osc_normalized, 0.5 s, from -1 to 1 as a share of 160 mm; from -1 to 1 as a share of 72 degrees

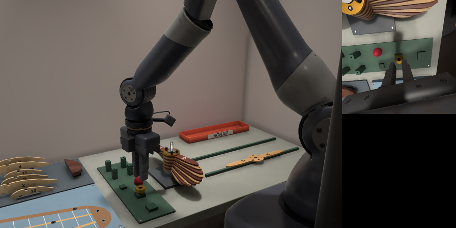R 423 231 72, 0 0 -100, -98 -19 0, 17. Base. Camera -277 539 476, 83 -47 -30, -50 -87 0

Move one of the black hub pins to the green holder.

[0.086, -0.289, 0.385, 0.000, -0.001, -0.257, 0.72, 0.000, 0.000, 0.000]
